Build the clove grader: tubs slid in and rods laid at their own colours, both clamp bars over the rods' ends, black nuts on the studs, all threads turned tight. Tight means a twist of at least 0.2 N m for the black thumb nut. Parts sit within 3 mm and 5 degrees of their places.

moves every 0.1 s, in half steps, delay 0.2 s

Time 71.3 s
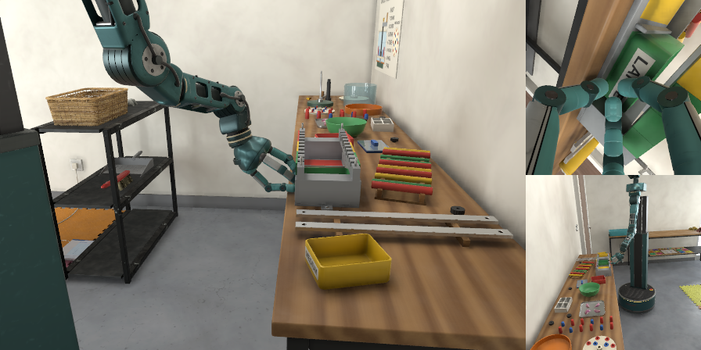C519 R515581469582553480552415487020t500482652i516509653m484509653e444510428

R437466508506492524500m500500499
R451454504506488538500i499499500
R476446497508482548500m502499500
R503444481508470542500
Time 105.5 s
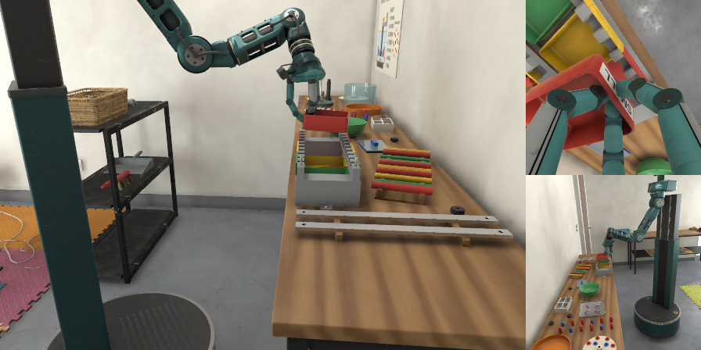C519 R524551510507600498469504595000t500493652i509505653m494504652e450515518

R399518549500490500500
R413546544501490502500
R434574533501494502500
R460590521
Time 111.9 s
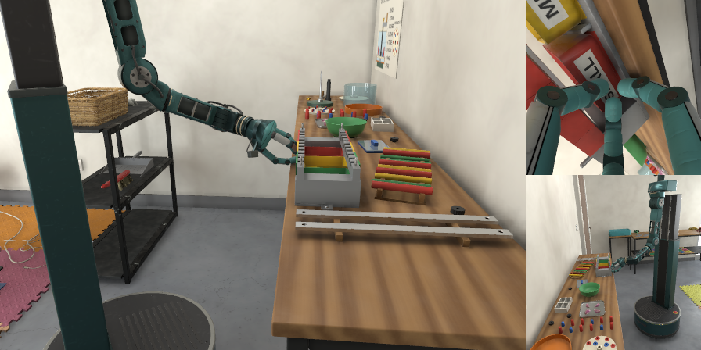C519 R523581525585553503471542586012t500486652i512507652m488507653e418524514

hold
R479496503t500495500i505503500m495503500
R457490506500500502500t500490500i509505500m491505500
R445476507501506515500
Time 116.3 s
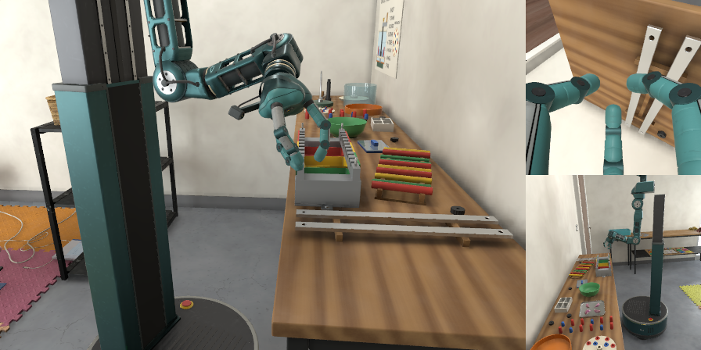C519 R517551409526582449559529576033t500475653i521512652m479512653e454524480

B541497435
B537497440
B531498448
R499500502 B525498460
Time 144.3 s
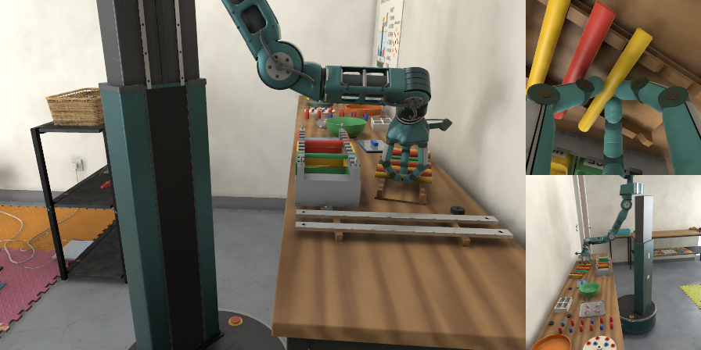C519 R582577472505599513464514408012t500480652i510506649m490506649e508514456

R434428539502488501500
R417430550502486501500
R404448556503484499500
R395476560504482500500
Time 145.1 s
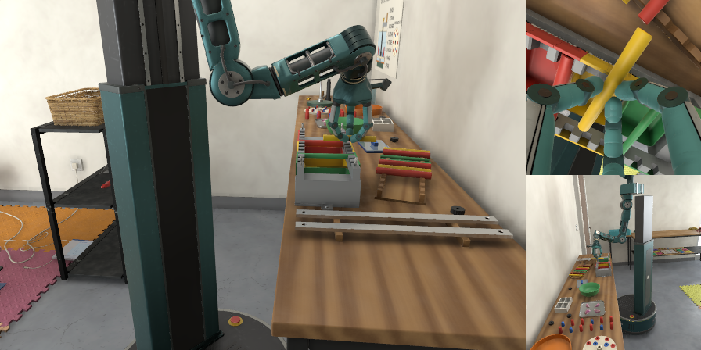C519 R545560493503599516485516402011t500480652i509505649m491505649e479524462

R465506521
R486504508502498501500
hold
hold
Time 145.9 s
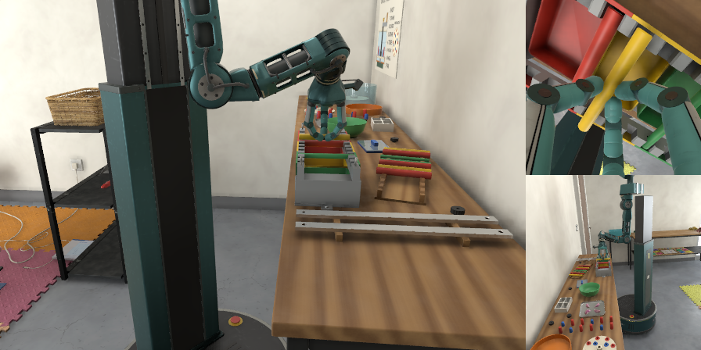C519 R538562497502598517489518402011t500480652i509505649m491505649e472524461

R501528498
R500520500
R500510500
hold
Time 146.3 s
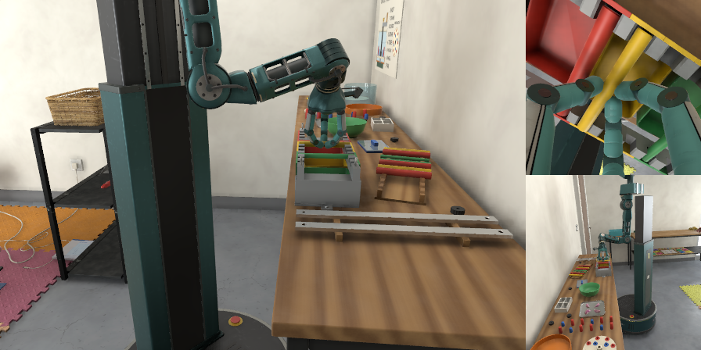C519 R538567497502598518489518402011t500480652i509505649m491505649e471524461

hold
R500498500t500513495m506496497
Rt500509497i497498499m502499499
R500496500t500503499i505503502m495503502
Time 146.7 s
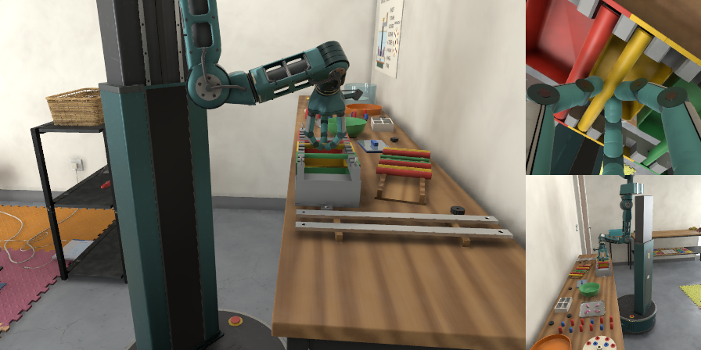C519 R538567497502598517489518402011t500480653i509505649m491505649e471524461

Rt500498499i510506503m490506503
R502496501t500498499i511506503m489506503
R502494501t500498499i509505502
R503480499t500499500i504502501
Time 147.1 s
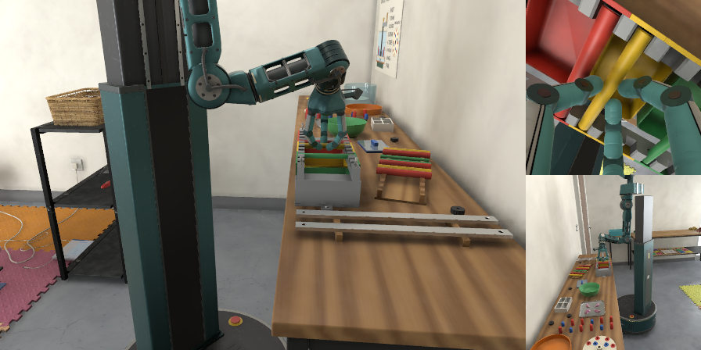C519 R539566497502598517489518402024t500478652i517510652m483510651e471524461

R511468497498502499500
R540472486496506500500m500500501
R571482476495512502500i499500500
R597492467492516502500m501500500
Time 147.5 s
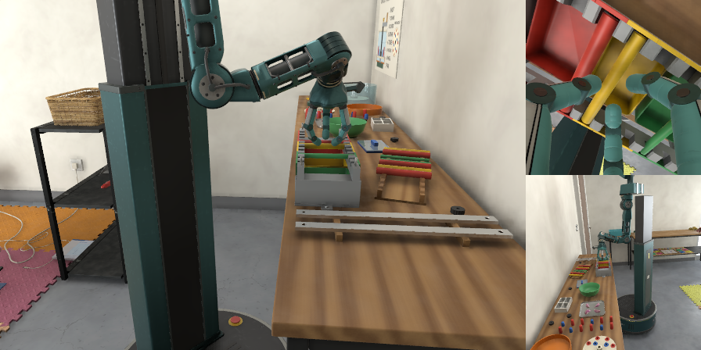C519 R544561495503599515486516402030t500477652i521512653m480512653e475524462

R606502463491516504500
R608516463492516502500
R606524463490518501500
R596526465490516501500
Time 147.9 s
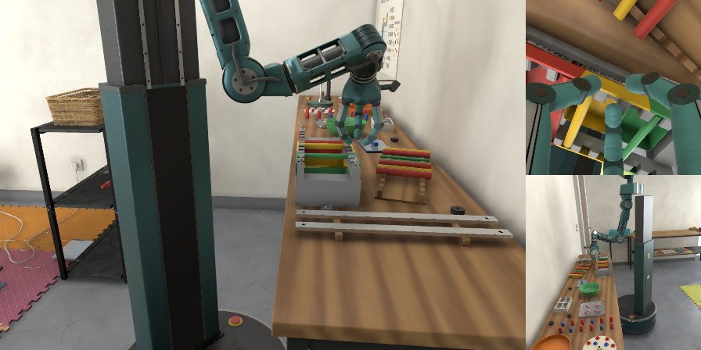C519 R567563487501600509474509404029t500477652i520512653m480511652e495520462

R587524469493514501500
R566520477494510499500
R546514484496508500500
R523506492498504499500
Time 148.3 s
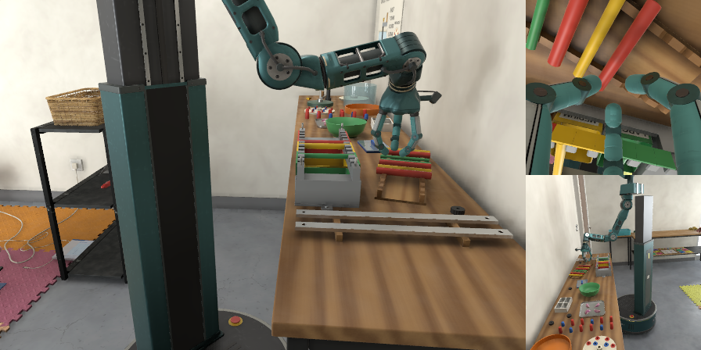C519 R584567481501600504465504406029t500477652i520511653m480511652e510513462

R508502498
hold
hold
R498516499506500497500t500498500i502501500m498501500
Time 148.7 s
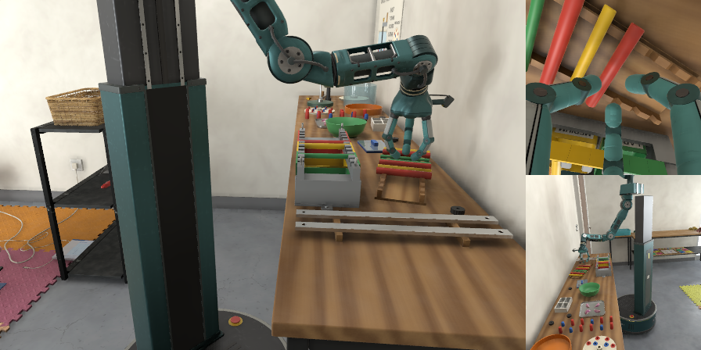C519 R586568481501600503464504407029t500477652i520511653m480511652e513512461

R499534497512500495500
R498544496513500493500
R498542496510500494500
R499538497506500497500
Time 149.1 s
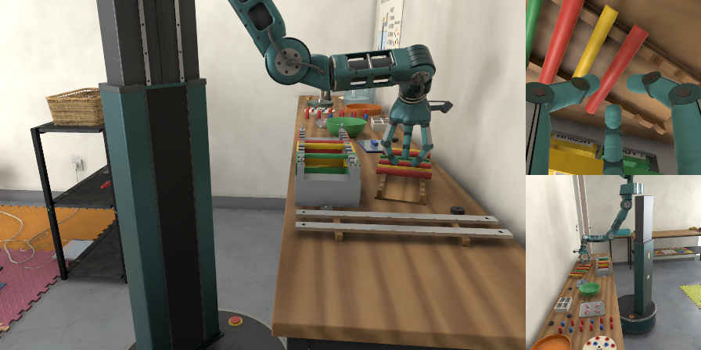C519 R586574481504599510464511407033t500475652i521512653m479512652e511513460

R501530498
R500518500
hold
hold
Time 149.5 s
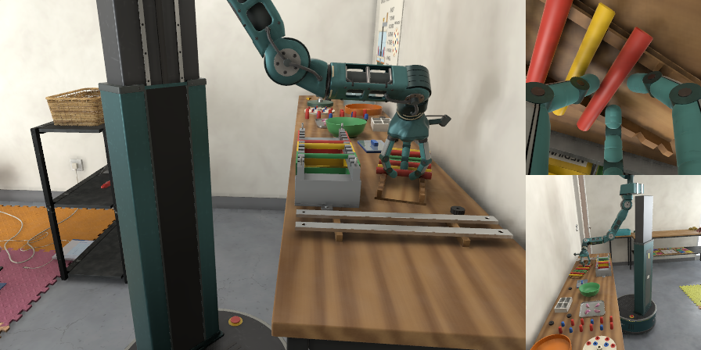C519 R586580480505599513464514408033t500475652i522513653m479512652e512513459

R500498500
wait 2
Rt500504500i495497500m504497500
hold
Rt500504500m504497500
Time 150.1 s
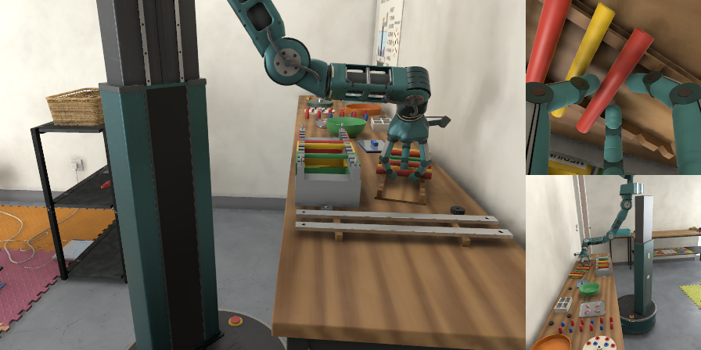C519 R586580480505599513464514408029t500477652i520511653m480511653e512513459

Rt500501499i499499499m501499499
Rt500504498i495497497m505497497
Rt500508497i490494495m510494495
Rt500511496i487493494m512493494
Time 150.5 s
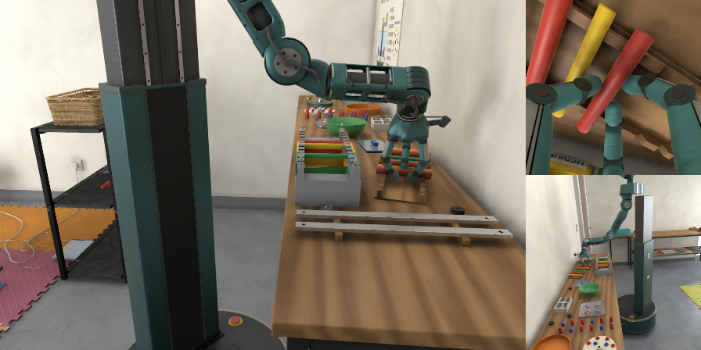C519 R586580480505599513464514408024t500478652i517510652m483510652e512513459

hold
R500490500t500512495m509495495
R499474502
R488456509497498501500
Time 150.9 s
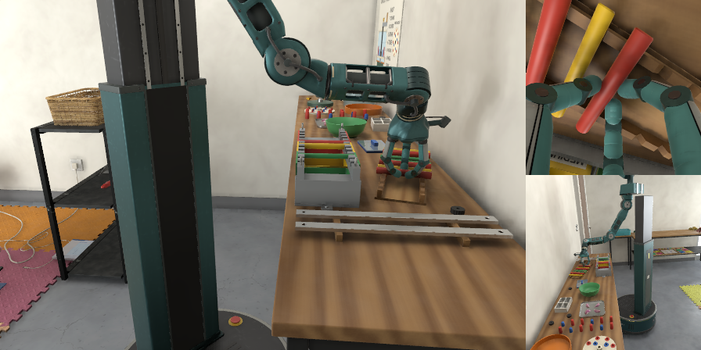C519 R586580480505599513464514408016t500478652i512507650m489507649e512513459

R468440523494494503500
R448434539487492507500
R435432553483490506500
R424444561480488507500
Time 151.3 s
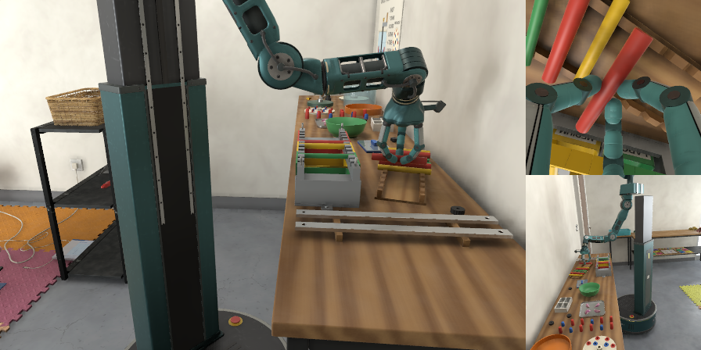C519 R579568485503600508467508406016t500478652i511507650m489506649e506516462

R417466566479486509500
R411484569477484508500
R410492571475484507500
R412498570476486505500
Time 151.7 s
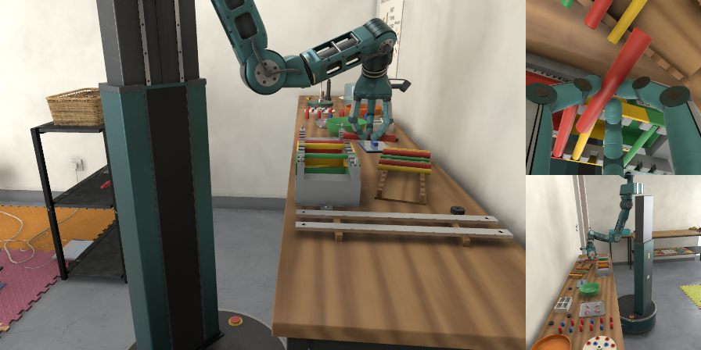C519 R562560498499600492477492403016t500478652i511507650m489506649e497519469

R418500564479486504500
R432502551484488505500
R453506535489492503500
R472506521494496503500
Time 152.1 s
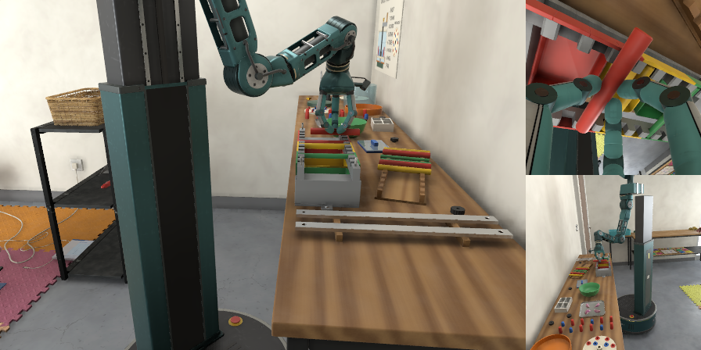C519 R543560511498597475488474404016t500478652i511507650m489506649e490520475

hold
hold
hold
hold
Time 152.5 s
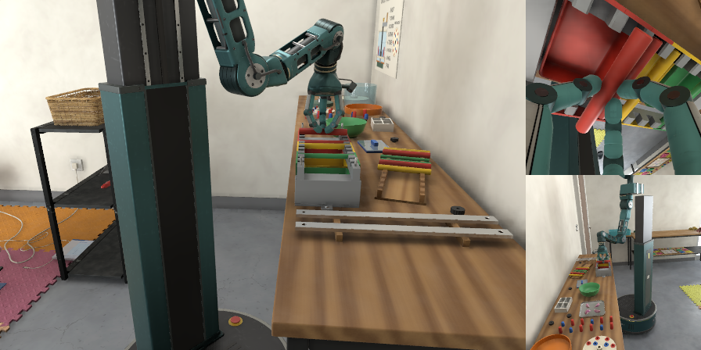C519 R540560513497596473489472405016t500478652i511507650m489506649e489520476

R502512501
R502526501
R501530498
R501526498
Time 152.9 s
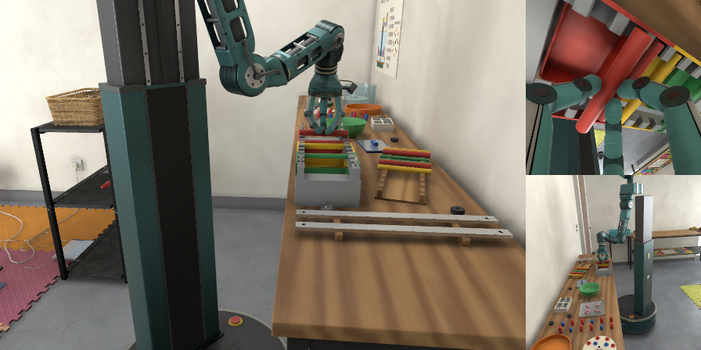C519 R541563513497596473489472404016t500478652i511507650m489506649e489521475

R500516500
hold
hold
hold
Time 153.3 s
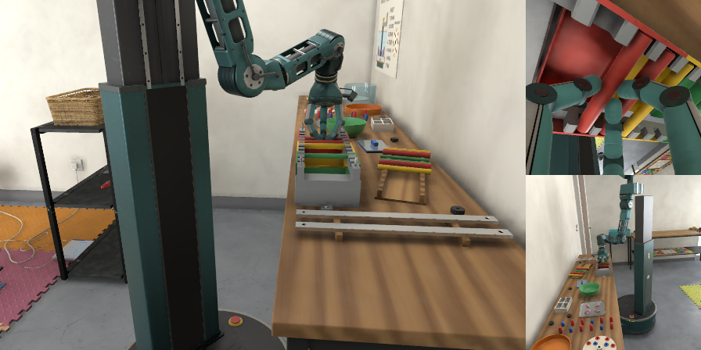C519 R541567513497596473489472404015t500478652i511506650m489506649e488521475

Rt500511496i494497497m505497498
R499498502t500506498i501500500m499501501
Rt500500499i508504502m492505503
R501498503t500498500i510506503m490506503
R501498503i510506503m489506503
R501496503t500498500i506504501
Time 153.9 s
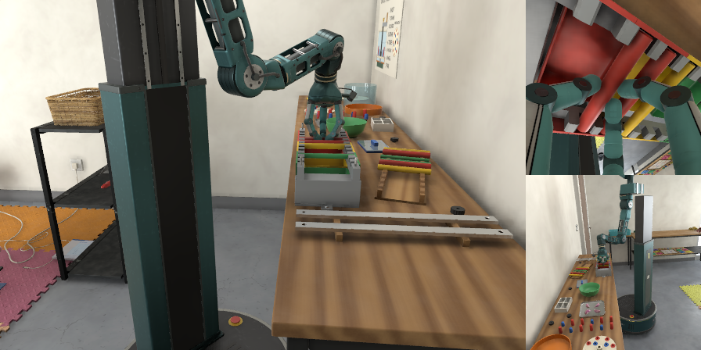C519 R541566513497596473489473404022t500477652i515509651m485508651e488521475

R503480499t500499500m498501500
R513466493501502498500i501501500
R543466476508506498500i499500500
R574476459514512499500
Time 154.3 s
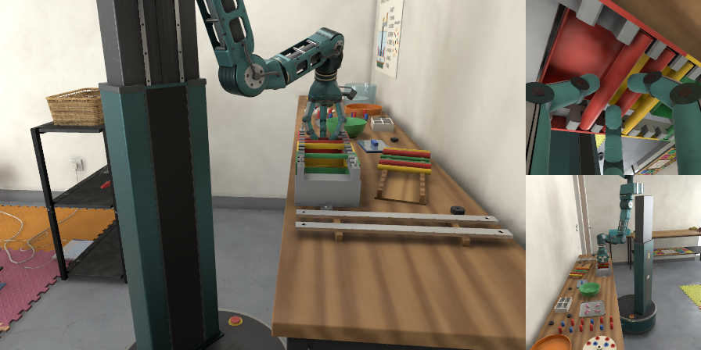C519 R542562513497596473489473404034t500475653i523513652m478513652e490520476

R597494447517516498500
R607512441519516495500
R608524439519516495500
R606526443519516495500
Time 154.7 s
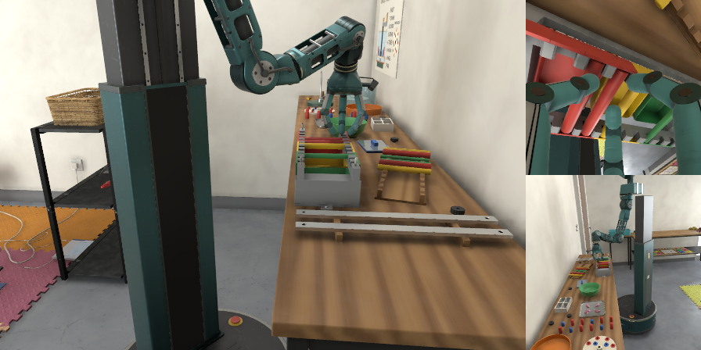C519 R558560505496599484480483403034t500475653i522513652m478513652e499518473

R599526446518516492500
R589524452516514493500
R567518462513512493500
R547512474507508495500
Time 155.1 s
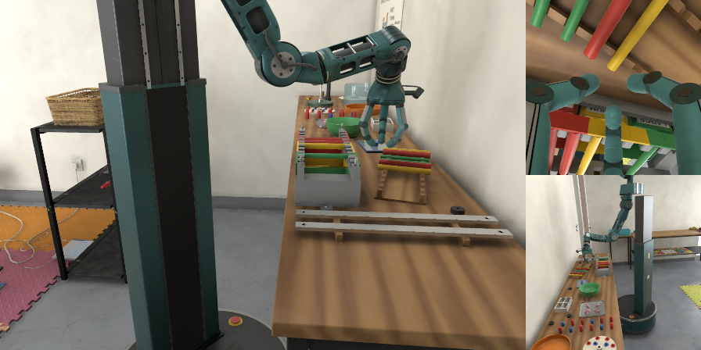C519 R580566494499600498468498405034t500475653i522513652m478513652e512512467

R524506486504504498500
R506502497
hold
hold
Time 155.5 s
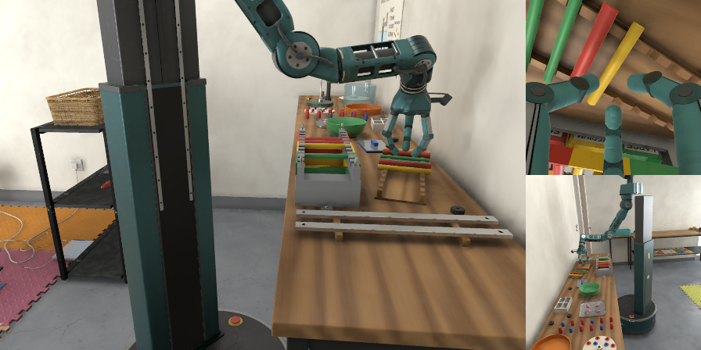C519 R589568489501600503464503407034t500475653i522513652m478513652e517509465

R498516499506500497500t500502500i498499500m502499500
R499534497513500493500t500503499i496498499m503498499
R498544496513500493500t500502500i499499500m501499500
R499542497510500494500t500503499i496498499m503498499
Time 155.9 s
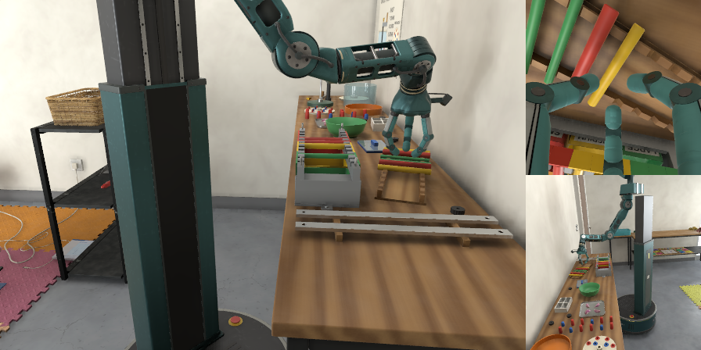C519 R589571489502600506464507407032t500476652i521512652m479512652e515510464

R499538497506500497500t500506498i492496497m507496497
R500530500t500499500i501500500m500500501
R500518500t500498501i503502501
hold
